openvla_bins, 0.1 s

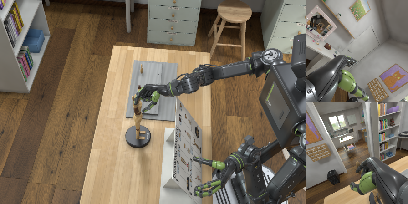R -51 16 1525, -60 78 15, -72 -61 33, 20, tips 15 22 124, 15 71 125, 6 43 74, -10 40 66, -21 40 59. L 147 239 1229, -100 -5 -2, 2 -73 68, 96, tips 15 12 123, 21 -106 124, 4 -106 125, -13 -107 122, -28 -104 102. Base. Camera 1599, 3 -61 -79

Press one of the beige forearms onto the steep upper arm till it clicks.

128 127 127 128 128 128 55 128 128 128 128 128 128 128 128 128 128 128 128 128 128 128 128 128 128 128 128 128 255 128 128 128 128 128 128 128 128 128 128 128 128 128 128 128 128 128 128
